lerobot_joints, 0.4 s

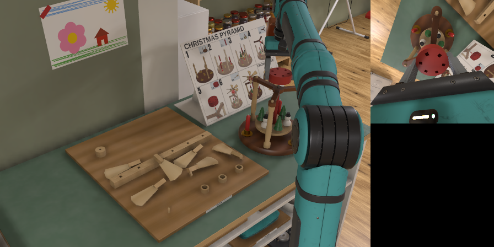R joints 62 6 80 0 94 -1, 371 -579 232, 0 1 -100, 87 49 0, 70. Camera -6 620 848, 43 -72 -55, -86 -52 0
{"j1.pos": 61.9, "j2.pos": 6.5, "j3.pos": 79.6, "j4.pos": 0.2, "j5.pos": 94.5, "j6.pos": -1.0, "grip.pos": 63}

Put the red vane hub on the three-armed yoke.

{"j1.pos": 61.9, "j2.pos": 6.5, "j3.pos": 79.6, "j4.pos": 0.2, "j5.pos": 94.6, "j6.pos": -1.0, "grip.pos": 82}
